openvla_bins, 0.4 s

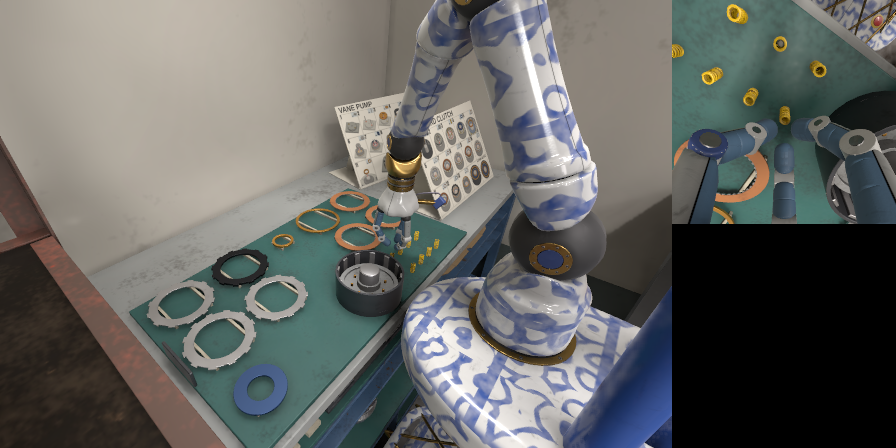R 143 42 825, 0 84 55, -62 43 -65, 15, tips 0 -15 147, 14 8 146, -13 8 147. Base. Camera 562, -1 -84 -54

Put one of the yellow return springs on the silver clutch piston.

127 137 133 128 128 128 27 128 128 128 128 128 128 128 128 128 128 128 128
